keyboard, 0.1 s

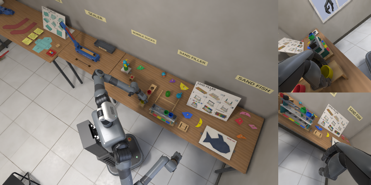R 224 1647 217, -1 100 0, 68 1 73, 22, tips 17 27 123, 25 66 125, 6 66 125, -13 40 67. L -45 1710 781, 0 100 -2, -85 0 53, 37, tips 16 -19 123, 26 -72 124, 6 -73 124, -13 -41 62. Base. Camera 1798, -4 89 46, 100 5 0

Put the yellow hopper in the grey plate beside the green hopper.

L> x15 ring 0 0 -2
